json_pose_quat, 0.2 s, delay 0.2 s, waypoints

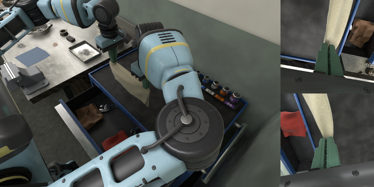R 494 -99 303, 0 0 -100, 100 0 0, 2. L 492 105 305, 0 0 -100, -100 1 0, 2. Base. Camera 188 -381 761, 44 45 -78, 73 -69 1
{"right": {"position": [0.494, -0.099, 0.303], "rotation": [0.000, 0.707, 0.707, -0.003], "gripper": 0.002}, "left": {"position": [0.492, 0.105, 0.305], "rotation": [0.003, -0.705, 0.709, 0.000], "gripper": 0.002}, "base": [0.000, 0.000, 0.000]}

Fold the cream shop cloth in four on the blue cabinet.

{"right": {"position": [0.483, -0.099, 0.304], "rotation": [-0.001, 0.706, 0.709, 0.001], "gripper": 0.001}, "left": {"position": [0.482, 0.105, 0.308], "rotation": [0.001, -0.705, 0.709, 0.001], "gripper": 0.000}}
